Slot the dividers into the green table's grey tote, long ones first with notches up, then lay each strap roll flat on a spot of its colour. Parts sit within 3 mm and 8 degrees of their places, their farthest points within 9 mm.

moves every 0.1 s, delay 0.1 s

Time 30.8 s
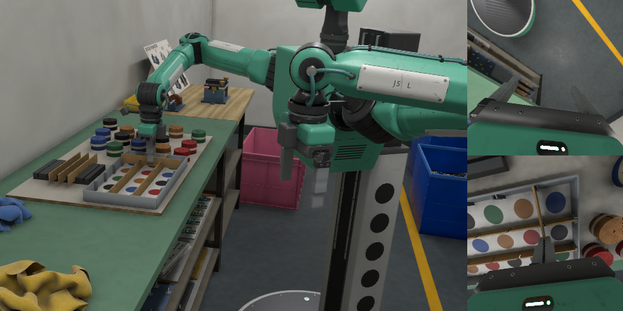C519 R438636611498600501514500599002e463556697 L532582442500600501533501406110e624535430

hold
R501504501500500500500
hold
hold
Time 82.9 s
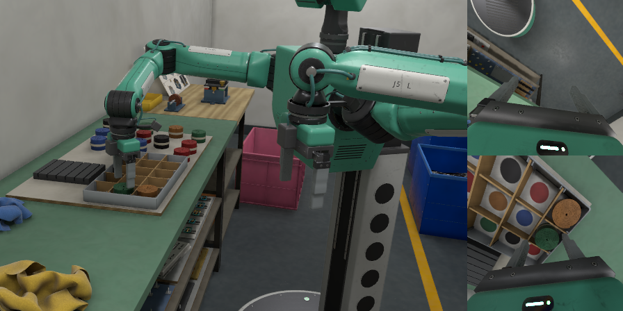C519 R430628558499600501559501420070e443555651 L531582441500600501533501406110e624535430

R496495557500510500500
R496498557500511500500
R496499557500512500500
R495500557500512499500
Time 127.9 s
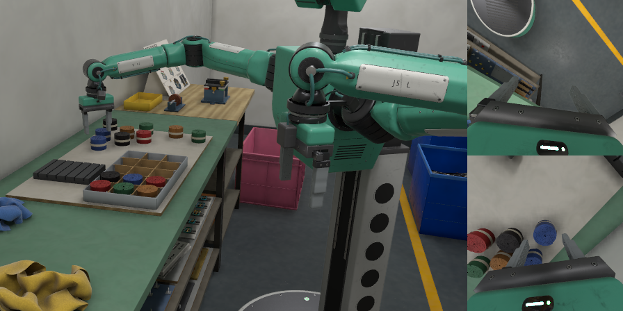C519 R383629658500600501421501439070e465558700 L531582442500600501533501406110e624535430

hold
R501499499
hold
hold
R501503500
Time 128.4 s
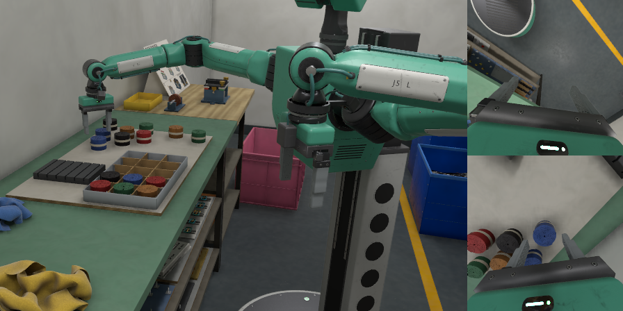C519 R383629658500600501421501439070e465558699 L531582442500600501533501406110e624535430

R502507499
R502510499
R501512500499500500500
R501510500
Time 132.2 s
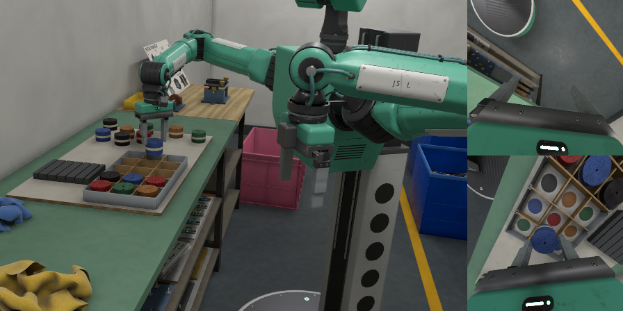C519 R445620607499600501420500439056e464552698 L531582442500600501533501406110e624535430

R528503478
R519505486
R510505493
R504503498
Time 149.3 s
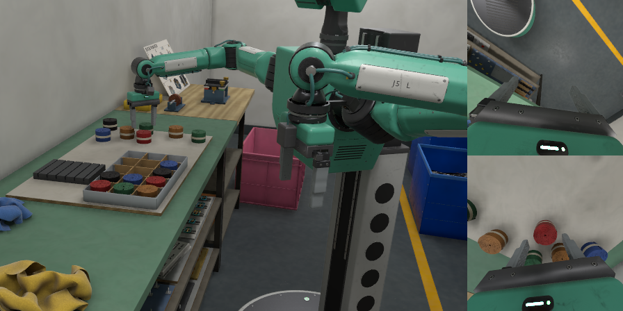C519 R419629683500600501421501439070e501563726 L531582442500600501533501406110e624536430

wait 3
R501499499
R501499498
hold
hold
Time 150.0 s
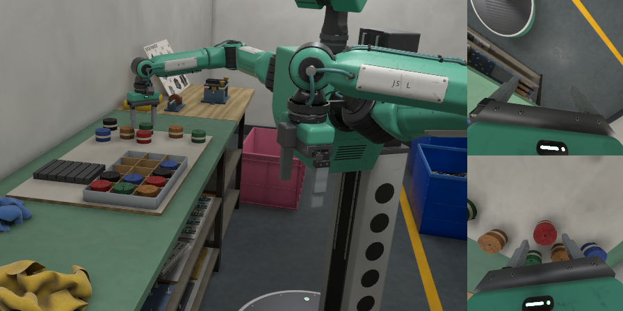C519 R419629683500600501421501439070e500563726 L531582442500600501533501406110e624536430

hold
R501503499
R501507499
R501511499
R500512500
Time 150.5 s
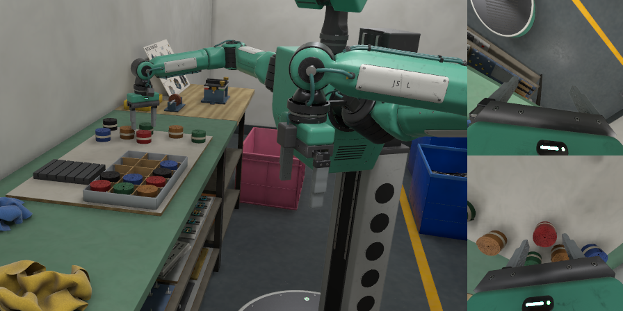C519 R419631683500600501421501439070e500564726 L531582442500600501533501406110e624536430

R501510500
R501507500
R501503500
R501501500
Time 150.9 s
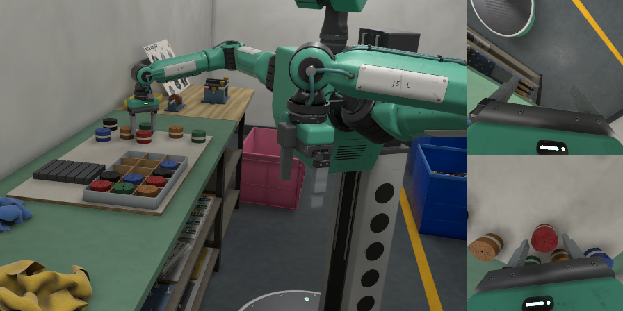C519 R419635682500600501421501439070e499564726 L531582442500600501533501406110e624536430

hold
R501499500500500500460
R501499500500500500460
R501499500500500500460
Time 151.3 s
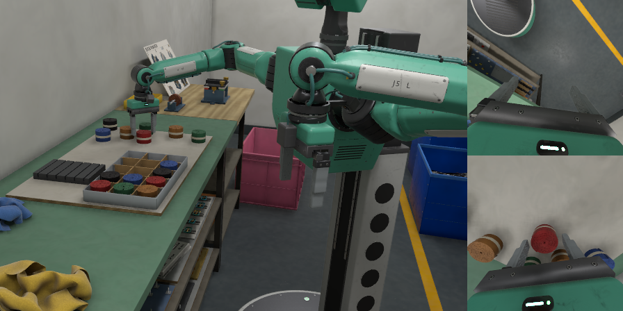C519 R419635682500600501421501439056e499564726 L531582442500600501533501406110e624536430

R501499500500500500490
R501499500500500500490
R501499500500500501490
hold
R501499500500500500500
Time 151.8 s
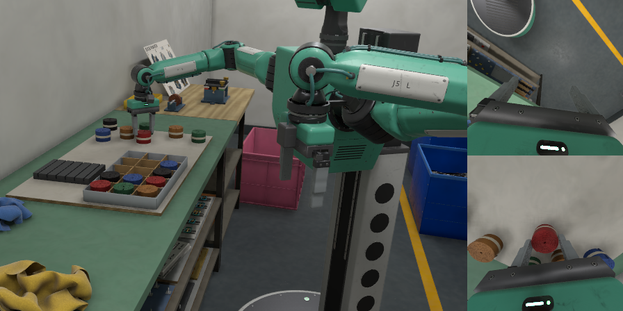C519 R419635682500600501421500438056e500564726 L531582442500600501533501406110e624536430

hold
hold
hold
R501492500
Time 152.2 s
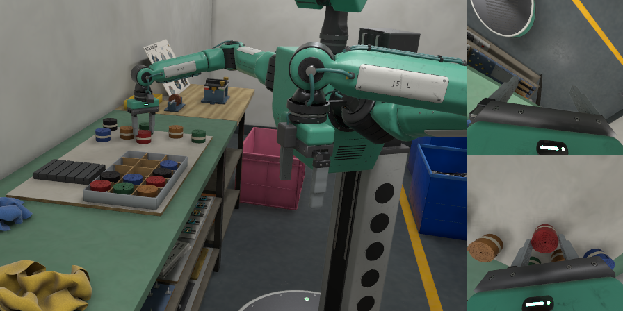C519 R419635682500600501421501438056e499564726 L531582442500600501533501406110e624536430

R501483499
R502470495
R503461488
R507468472e492493496
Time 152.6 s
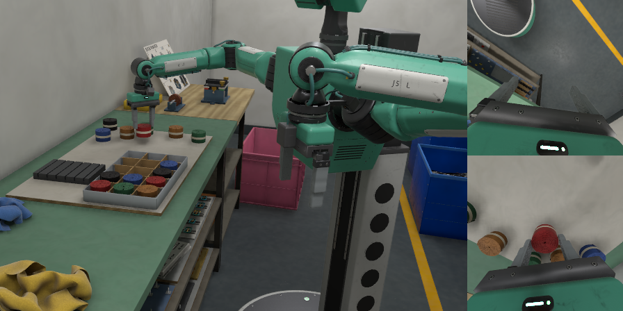C519 R419624680500600501421500439056e500563726 L531582442500600501533501406110e624536430

R510481456e485490493 Le499497500
R512492448
R512496446
R513499447
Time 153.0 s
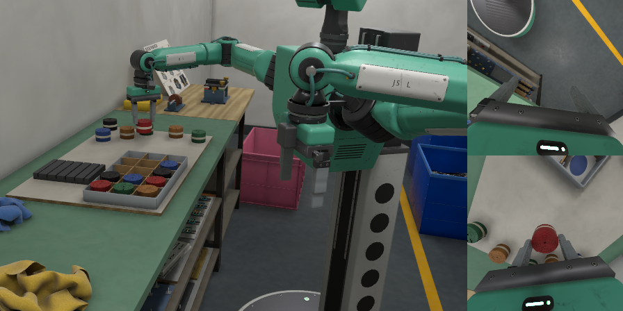C519 R424619660500600501421501439056e493560722 L531582442501600501533501406110e624535430

R512499446499501500500
R512499446
R512499447e470489479
R512499447e468489475
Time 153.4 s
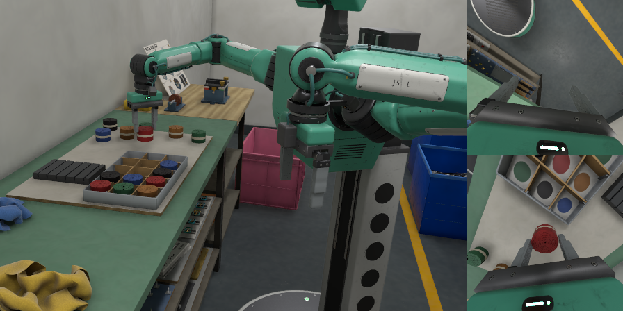C519 R429620637500600501420500439056e480556714 L531582442500600501533501406110e624535430

R512499447e467489471
R513499447500500500500
R512499450
R511501455
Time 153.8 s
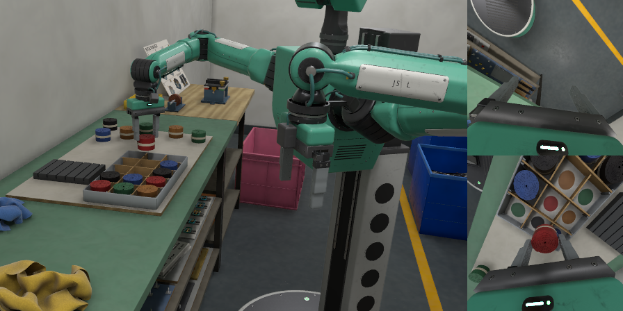C519 R434620614500600501420501439056e466552701 L531582442500600501533501406110e624535430

R508503464
R506505477
R504506489
R502504497
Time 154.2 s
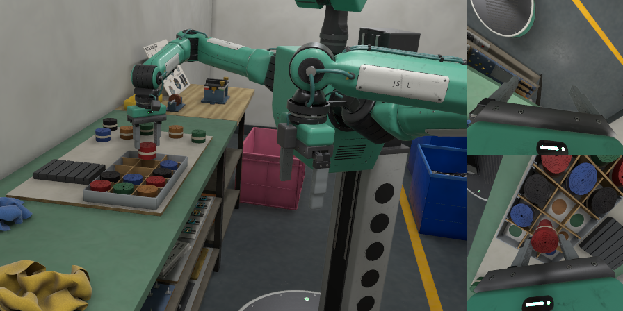C519 R437622603500600501420500439056e460552692 L531582441500600501533501406110e624535430

hold
R500499501
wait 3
R501499502
hold
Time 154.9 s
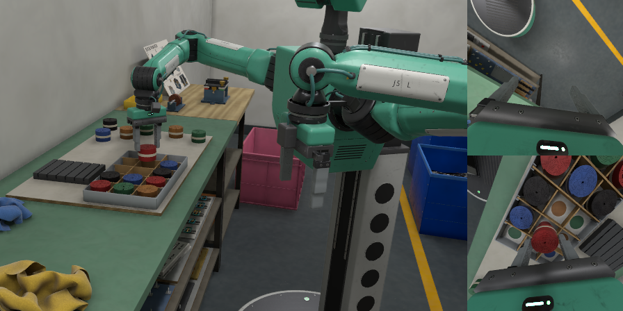C519 R437622603500600501420500439056e460553692 L531582441500600501533501406110e624535430

hold
hold
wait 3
R501503501e499498498
R501508500
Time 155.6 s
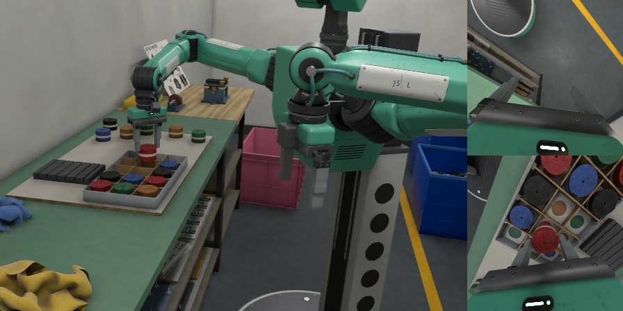C519 R437622603500600501420500439056e460552692 L531582442500600501533501406110e624535430

R501513500
R501517500
R501518501
R501516501
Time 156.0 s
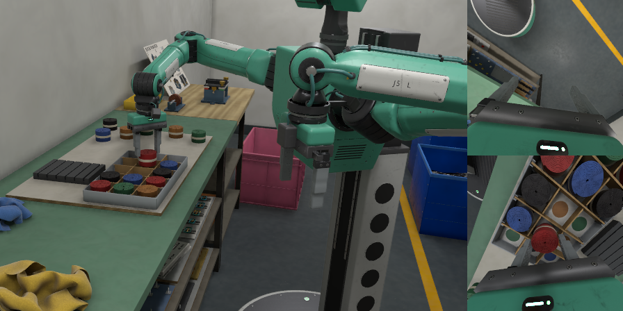C519 R437629603500600501421500439056e459555691 L531582441500600501533501406110e624535430

R501512500
R501508500
R501504501
R501502501
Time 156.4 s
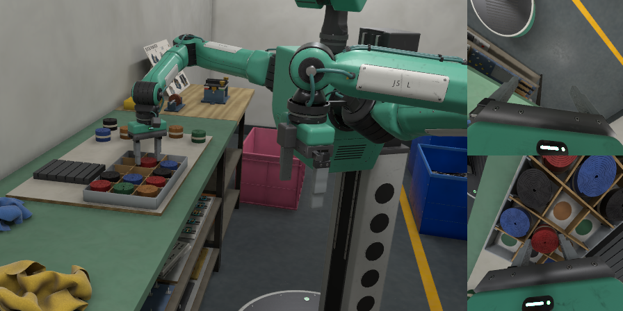C519 R437634603500600501421500439056e458557691 L531582442500600501533501406110e624535430

hold
R501500500499500500514
hold
hold
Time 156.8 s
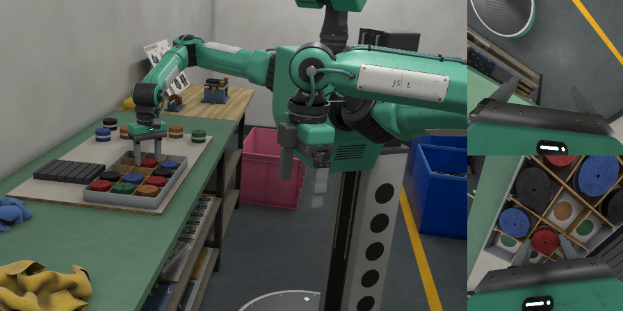C519 R437634603500600500421500439068e459557691 L532582442500600501533501406110e624535430

R500500501
hold
hold
R501499501
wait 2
R501492501
R499485503
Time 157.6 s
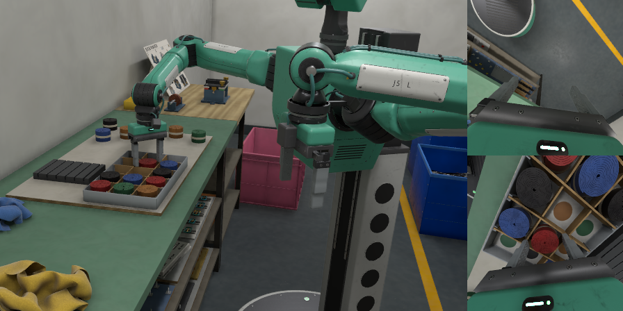C519 R437634603500600500421500439070e459557691 L531582442500600501533501406110e624535430

R492480514
R483480527e514492518
R475486537
R471494543
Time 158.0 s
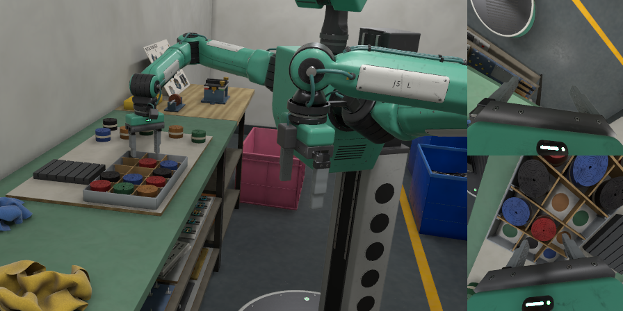C519 R432627610500600500420500439070e464554698 L531582441500600501533501406110e624534430

R470499545501500500500
R470499545
R471499544
R471499544e511499510
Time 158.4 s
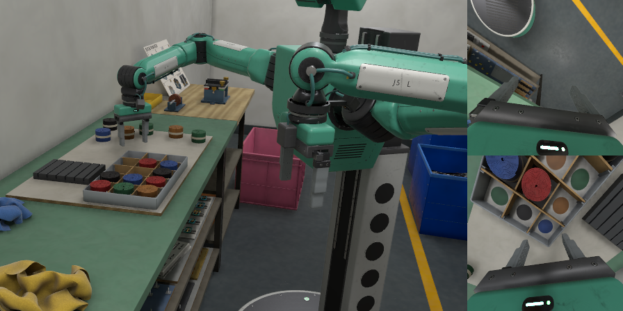C519 R419626629500600500421500439070e471556706 L531582442500600501533501406110e624534430

R470499545
R470499545
R471499544
R471500544
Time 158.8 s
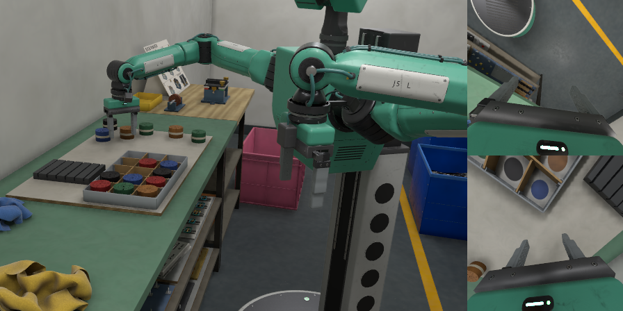C519 R405626648500600500421501439070e474557709 L531582442500600501533501406110e624535430

R470499544
R470499544501499501500
R470499544e495498495
R472500542e493498493
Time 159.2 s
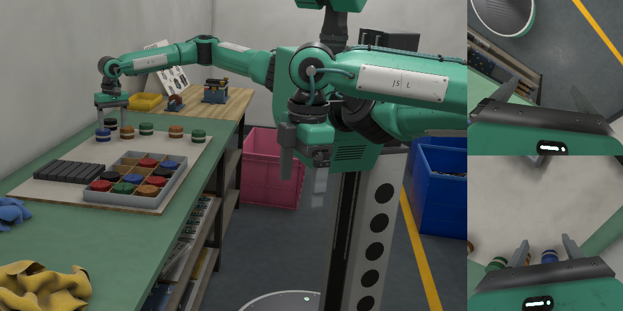C519 R392626666500600501421501439070e473558708 L531582442500600501533501406110e624535430

R476501536e490499491
R481503529
R487504519
R494505510
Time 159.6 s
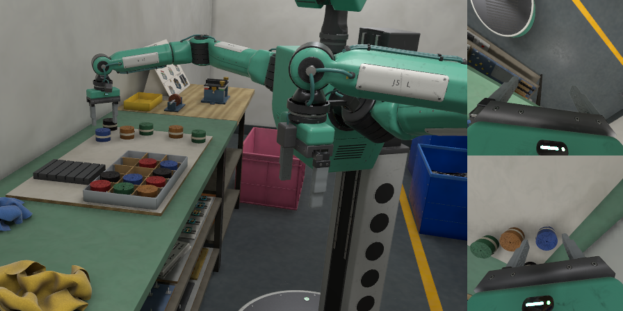C519 R382627681500600501421501439070e470558705 L531582442500600501533501406110e624535430

R498503504
hold
hold
hold
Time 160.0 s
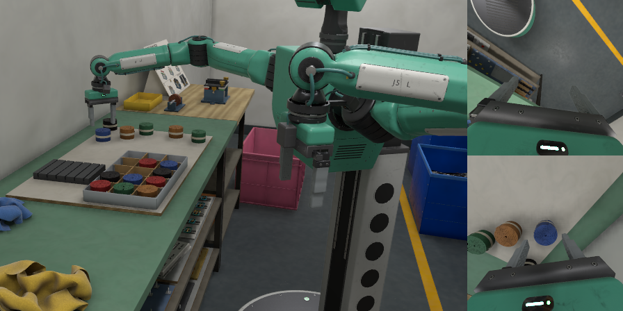C519 R380629682500600501421501439070e470558705 L531582442500600501533501406110e624535430

hold
hold
R501498499
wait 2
R501499499
hold
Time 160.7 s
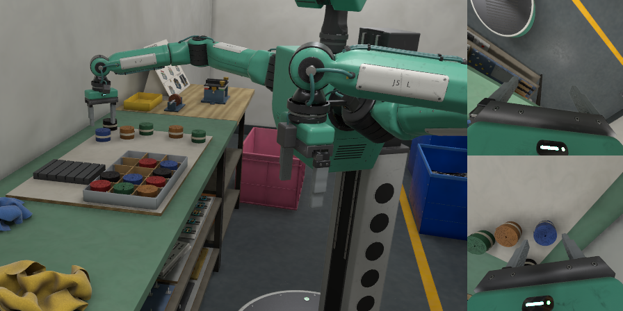C519 R380629682500600501421501439070e470558705 L531582442500600501533501406110e624535430

R501500500
R501503500
R501507500
R501511500
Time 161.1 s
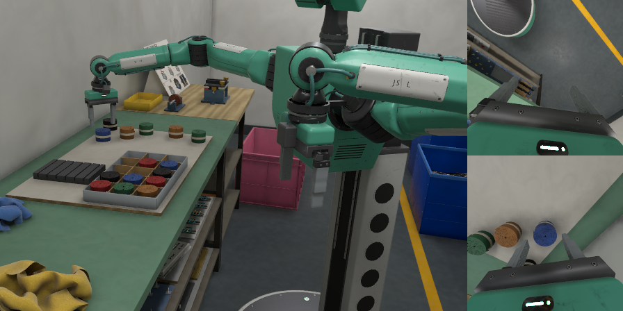C519 R380630682500600501421501439070e470559705 L531582442500600501533501406110e624535430

R501512500
R501510500
R501507500
R501504500
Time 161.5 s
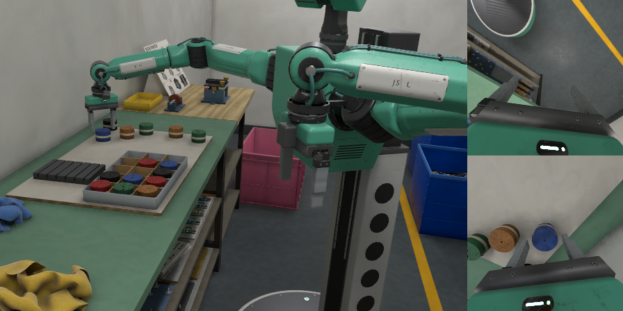C519 R380635682500600501421501439070e469560704 L531582442500600501533501406110e624535430

hold
hold
R501499500499500500460
R501499500499500500460
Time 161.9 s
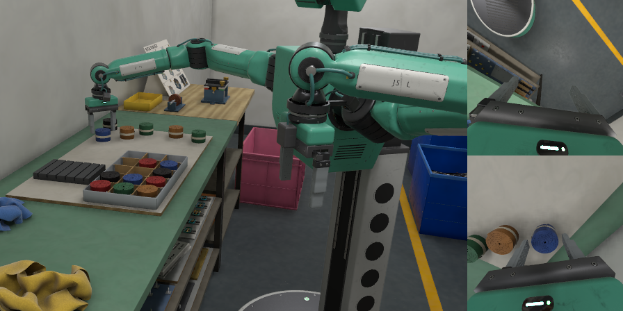C519 R380636682500600501421501439070e469561704 L531582442500600501533501406110e624535430

R502499500500500500460
R501499500500500500490
R501499500500500500490
R501499500500500500490
hold
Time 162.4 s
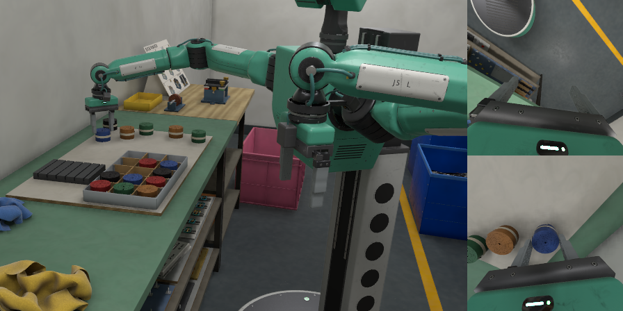C519 R381636682500600501421501439056e469561704 L531582442500600501533501406110e624535430

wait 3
R501491500
R502482499
R505469495
R510462488
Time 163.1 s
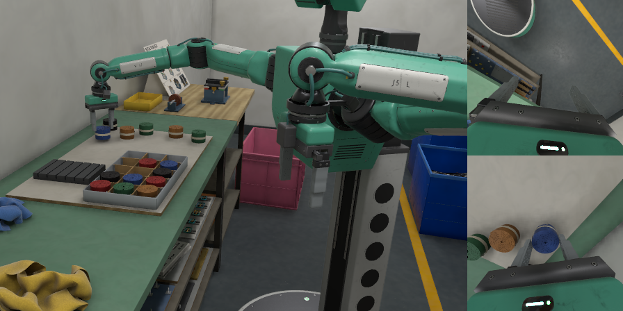C519 R381631682500600501421501439056e470559705 L531582442500600501533501406110e624535430

R518468474
R527481461
R531492455e506495505
R533498453e504495503
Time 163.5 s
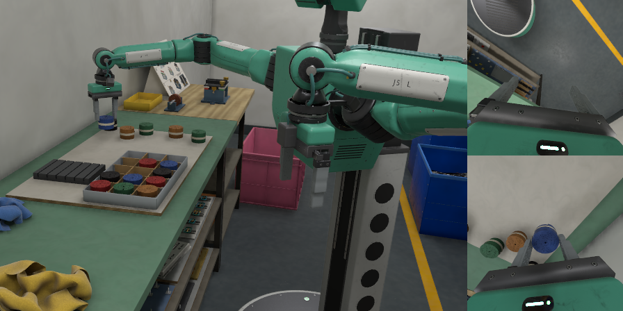C519 R389620669500600501421500439056e474556709 L531582442500600501533501406110e624535430

R533499454
R532499454
R532500453500501499500
R532500453
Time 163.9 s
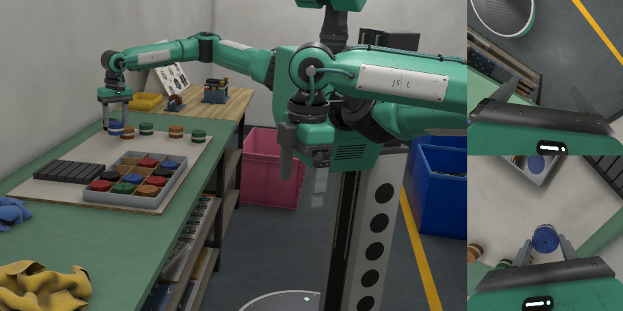C519 R403620650500600501421500439056e474555709 L531582442500600501533501406110e624535430

R533499453
R532499455e489494489
R528501460
R523503468
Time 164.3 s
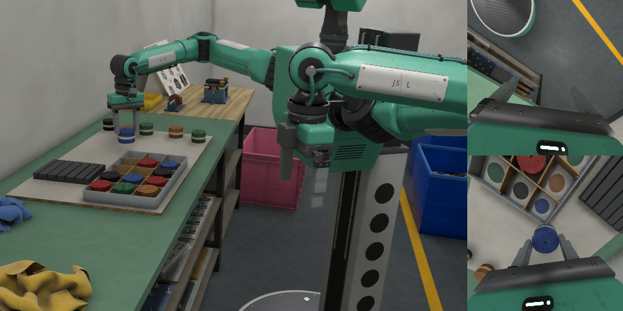C519 R417620630500600501421501439056e470553705 L531582442500600501533501406110e624535430

R516506479
R509506489
hold
R501501500
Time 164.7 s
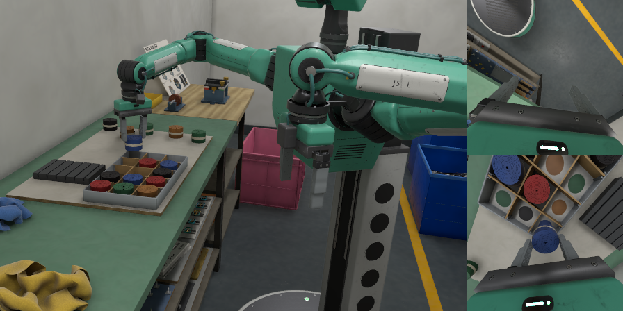C519 R423622622500600501421501439056e468554702 L531582442500600501533501406110e624535430

hold
R501499500
hold
hold
hold
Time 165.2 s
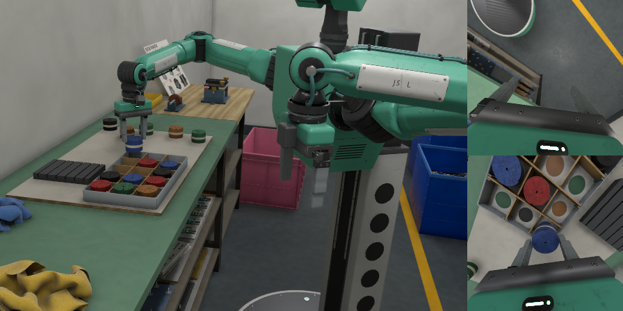C519 R423622622500600501421501439056e468554702 L531582442500600501533501406110e624535430

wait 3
R500499502
hold
R501500501
hold
hold
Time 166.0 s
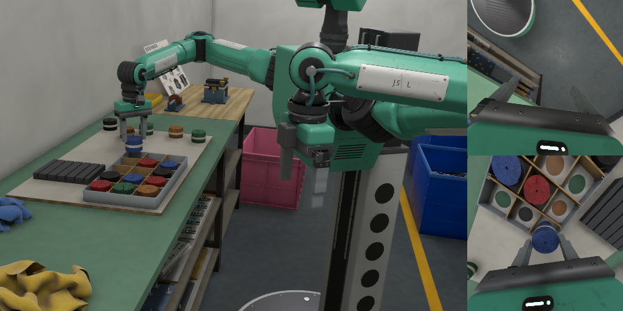C519 R422623622500600501421501439056e468554702 L531582442500600501533501406110e624535430

R501503500500500501500
R502507500
R502513500
R501517500
